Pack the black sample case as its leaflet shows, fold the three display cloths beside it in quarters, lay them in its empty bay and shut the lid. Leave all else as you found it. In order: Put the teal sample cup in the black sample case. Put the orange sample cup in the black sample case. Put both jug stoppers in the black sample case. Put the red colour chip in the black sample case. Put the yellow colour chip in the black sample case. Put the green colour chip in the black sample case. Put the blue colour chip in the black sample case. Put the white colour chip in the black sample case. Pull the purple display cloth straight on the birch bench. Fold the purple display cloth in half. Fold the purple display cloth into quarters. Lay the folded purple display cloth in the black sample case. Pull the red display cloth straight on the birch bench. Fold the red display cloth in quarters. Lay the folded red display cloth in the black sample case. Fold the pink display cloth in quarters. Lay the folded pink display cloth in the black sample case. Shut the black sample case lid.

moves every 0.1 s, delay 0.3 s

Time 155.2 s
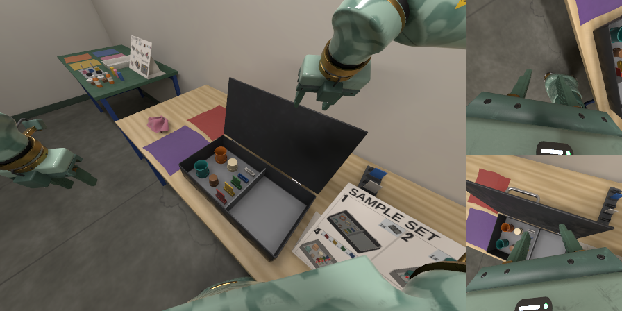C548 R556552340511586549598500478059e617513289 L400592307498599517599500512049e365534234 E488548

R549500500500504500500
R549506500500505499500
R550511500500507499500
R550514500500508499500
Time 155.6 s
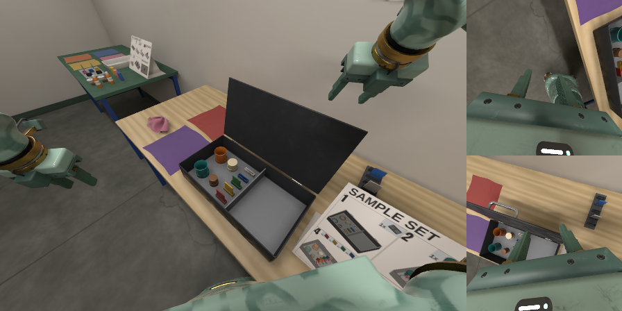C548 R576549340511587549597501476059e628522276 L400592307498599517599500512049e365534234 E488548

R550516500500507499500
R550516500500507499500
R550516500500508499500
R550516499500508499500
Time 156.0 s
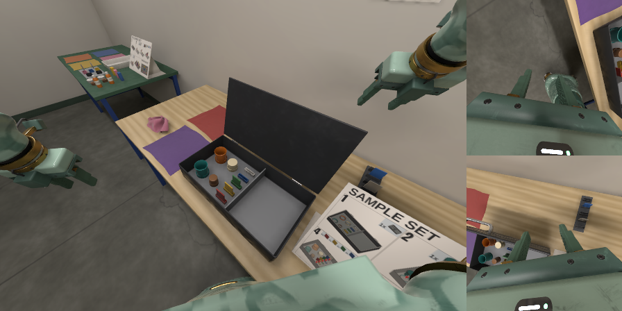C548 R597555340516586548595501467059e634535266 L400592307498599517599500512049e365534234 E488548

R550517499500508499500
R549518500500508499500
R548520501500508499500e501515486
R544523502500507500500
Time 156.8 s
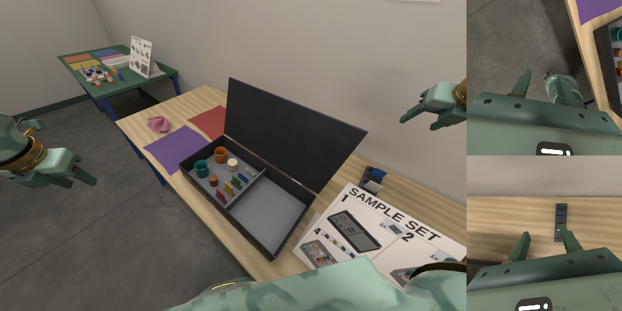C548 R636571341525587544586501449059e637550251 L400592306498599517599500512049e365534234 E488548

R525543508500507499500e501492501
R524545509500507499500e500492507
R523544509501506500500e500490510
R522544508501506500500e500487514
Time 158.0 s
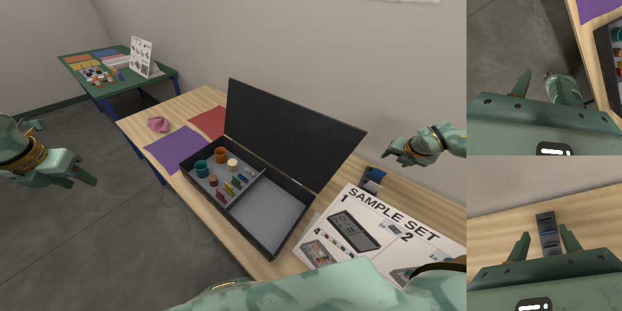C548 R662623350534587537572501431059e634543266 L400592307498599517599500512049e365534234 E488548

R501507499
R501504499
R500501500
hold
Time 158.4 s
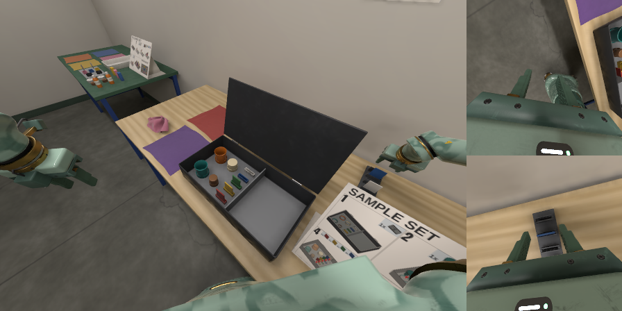C548 R663630350535587536571501430059e633543270 L400592307498599517599500512049e365534234 E488548

hold
R500503500
R500508501
R501513502500499499500
R501517502
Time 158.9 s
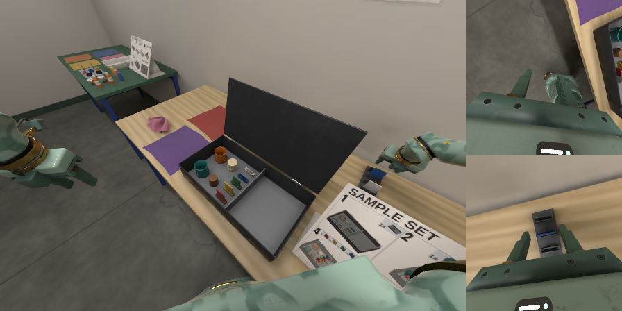C548 R663630350535587536571501430059e633544271 L400592307498599517599500512049e365534234 E488548

R500520501e494509512
R500520500499500500500e494511509
R500517500e495511507
R500512500
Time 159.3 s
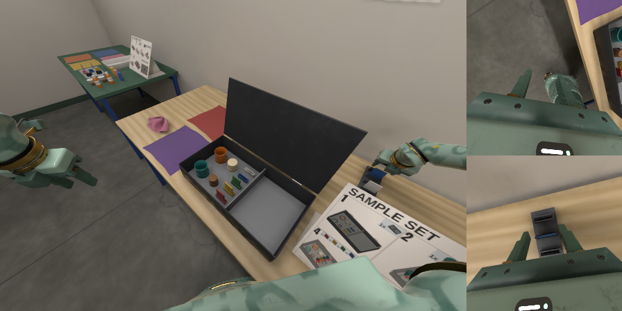C548 R663638351535586536572500431059e630546276 L400592307498599517599500512049e365534234 E488548

R500508500
R500505500
hold
hold
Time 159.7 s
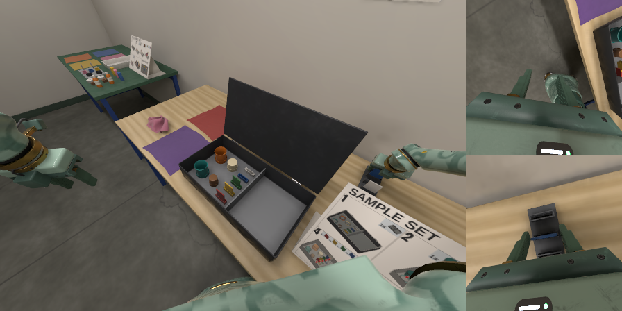C548 R663643351535587536572500430059e629549278 L400592307498599517599500512049e365534234 E488548

R500500499
hold
R500499499500500500494
R500499500
R500499500500500500494
R500500500
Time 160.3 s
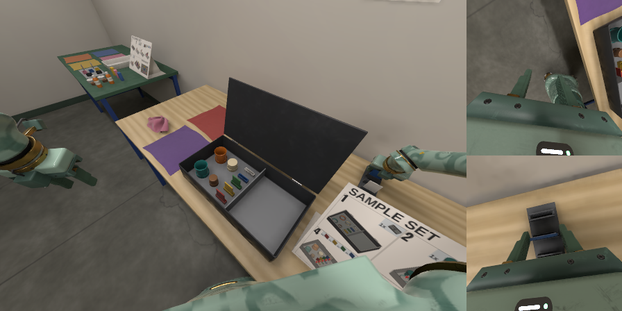C548 R663644351535587536572499431058e628550279 L400592307498599517599500512049e365534234 E488548

R500500500500500500494
hold
hold
hold
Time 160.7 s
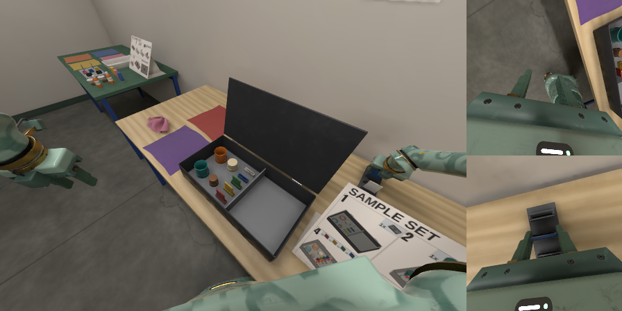C548 R663644351535587536572499431045e628550279 L400592307498599517599500512049e365534234 E488548

R500498500500500500494
R500496500
R500492499
R500488499
R500482499
R500476500
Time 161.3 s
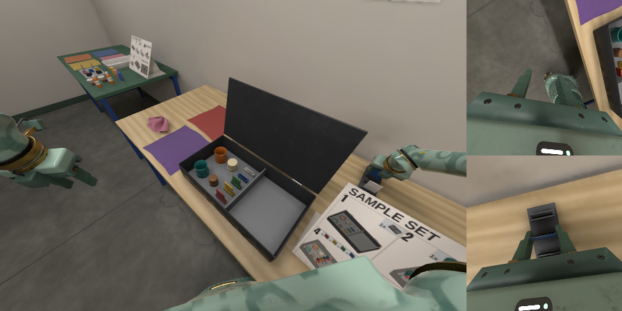C548 R663643351535587536572499430045e629549278 L400592306498599517599500512049e365534234 E488548

R498470499
R497465497
R494460496500499500500
R491457495500497500500
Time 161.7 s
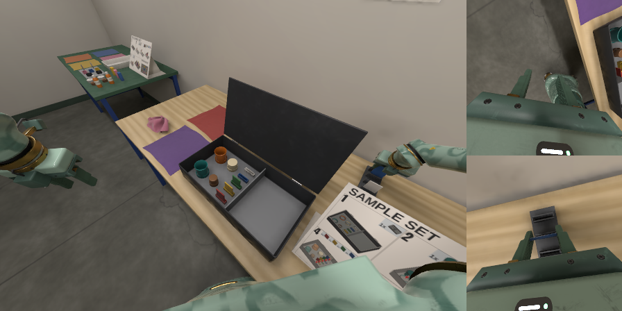C548 R663634351535587536572499431045e632545272 L400592307498599517599500512049e365534234 E488548

R488456494500496500500
R485455493500496501500
R482454492500496501500
R480454491500495500500
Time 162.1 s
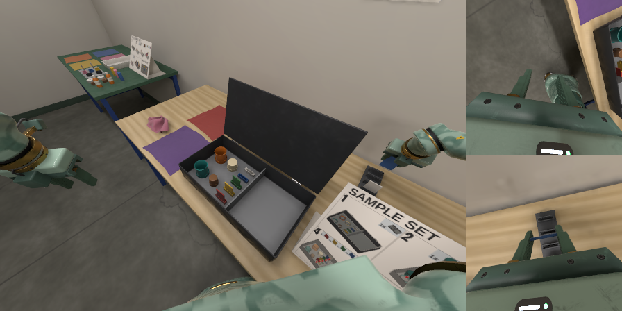C548 R660617349534586537574499433045e636542261 L400592307498599517599500512049e365534234 E488548

R479454490500494500500
R479454490500494501500
R479454490499495501500
R479455490499495500500e501499494
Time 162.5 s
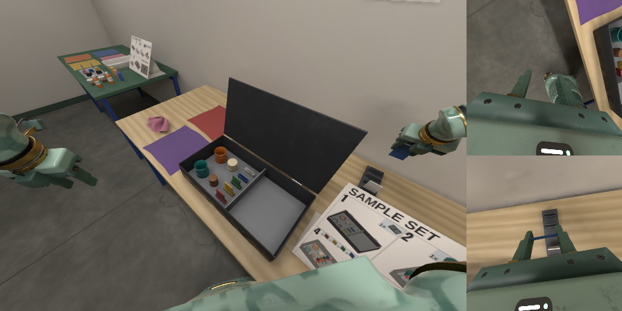C548 R652597346532586540579500438045e638541251 L400592307498599517599500512049e365534234 E488548

R476457492499494500500e500501498
R473459493500494501500
R469464494500494501500
R465469496499493500500
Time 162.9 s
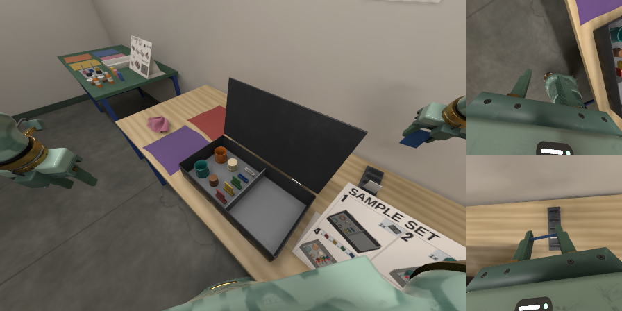C548 R643577341528586542584500445045e638541247 L400592307498599517599500512049e365534234 E488548

R459474498499493500500
R455478500500492500500
R452481501500492501500
R450483502499492501500
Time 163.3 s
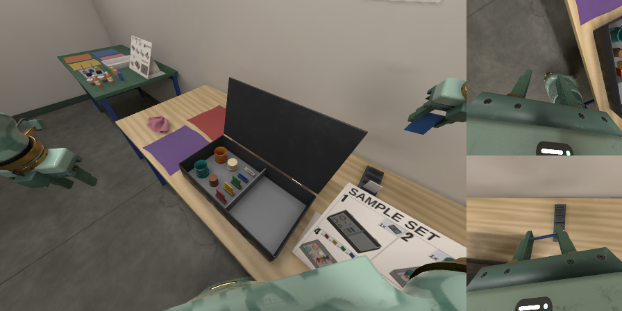C548 R629562339524586545588500453045e638539251 L400592307498599517599500512049e365534234 E488548

R449484502499492500500
R448485502500492500500
R448484502500493501500
R449484502500493501500e485490535
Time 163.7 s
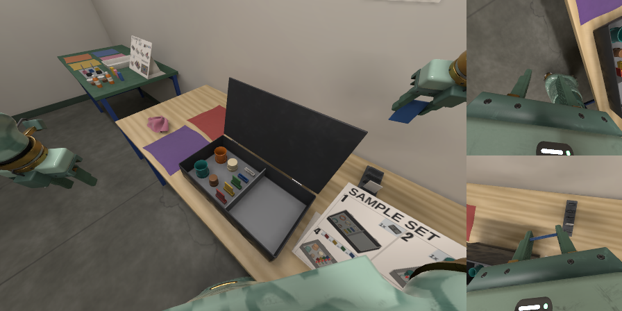C548 R609554339519586547593500463045e636537262 L400592307498599517599500512049e365534234 E488548

R450487501500492500500e483488535
R450489501500493500500e481487534
R450494501499495500500
R451499501500496501500
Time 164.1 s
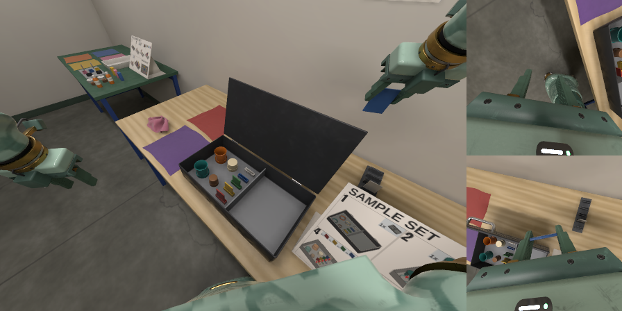C548 R587548340513586549596500474045e630533277 L400592307498599517599500512049e365534234 E488548

R452505500500497501500e476489529
R452510500e474487528
R453515500e472488527
R453519500e469492527
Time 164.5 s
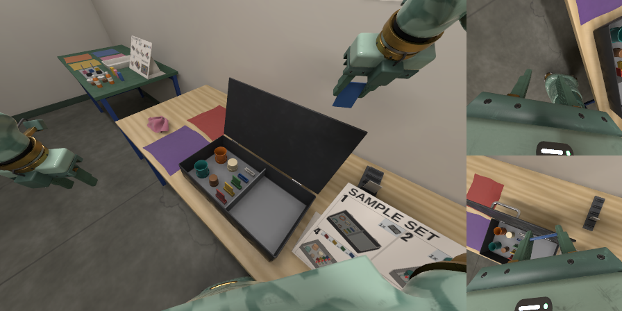C548 R566546340510586549598500481045e620528291 L400592307498599517599500512049e365534234 E488548

R453520500500501500500e466492527
R453520500e463490525
R453519500501501501500
R454520499e459499522
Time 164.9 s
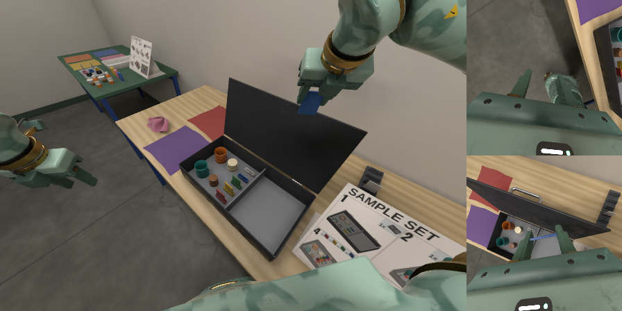C548 R545553341510587549598500481045e606523303 L400592306498599517599500512049e365534234 E488548

R456523501500502501500e460499519
R460525501500503501500e459501516
R467529502500505501500e463505513
R475533504500507501500e469507510
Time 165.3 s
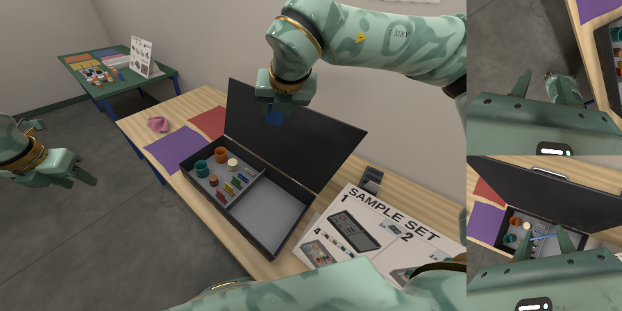C548 R525562341511586549598500479045e588521313 L400592307498599517599500512049e365534234 E488548

R484538506500509501500e475510508
R491543506500511500500e478512507
R497547507500513500500e480513505 Le499500501
R501548509501515501500e483518505
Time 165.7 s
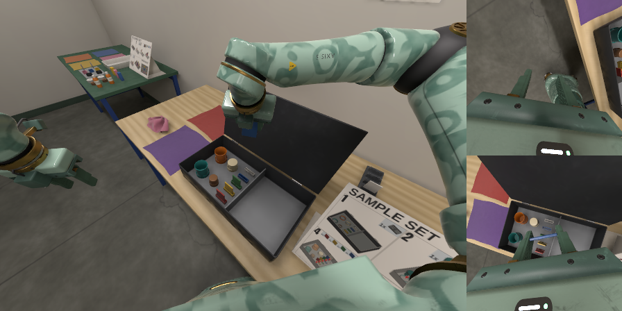C548 R512575343515586548595500470045e574523318 L400592307498599517599500512049e365534234 E488548

R503548508501514501500e485519504
R505550507500513500500e484524504
R505547507500512501500e487527503
R505545506500511501500e490525501
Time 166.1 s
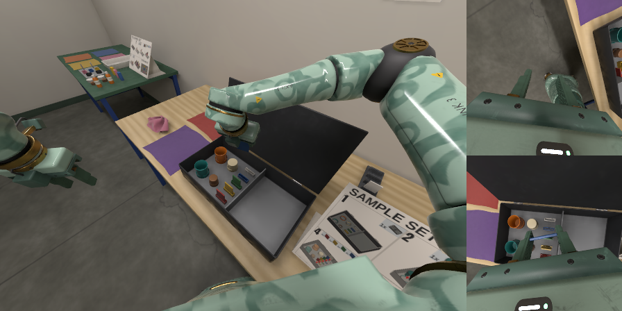C548 R511595346525586544587500451045e566530320 L400592307498599517599500512049e365534234 E488548

R505541505500509501500e489521500
R504538504500507500500
R504535503500505500500
R503530502501503500500
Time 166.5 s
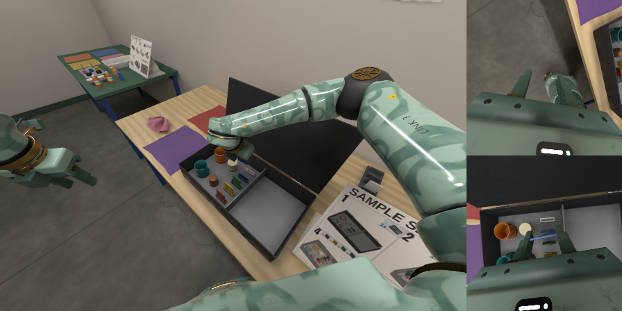C548 R512616349532587539577500436045e560541320 L400592307498599517599500512049e365534234 E488548

R503523501
R502517500500501501500
R500511500
R500506500
